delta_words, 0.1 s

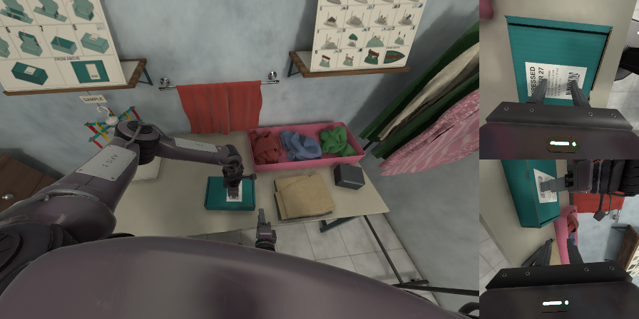R 88 676 191, 2 38 93, 1 -93 38, 30. L -28 749 328, 0 100 3, -1 3 -100, 46. Base. Head 10 55. Camera 837, 0 82 57, 100 0 0

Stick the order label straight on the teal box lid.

R away 1 tipaway 0 L left 8 up 14 near 1 tipaway 0 open 1 B500500500 E500500
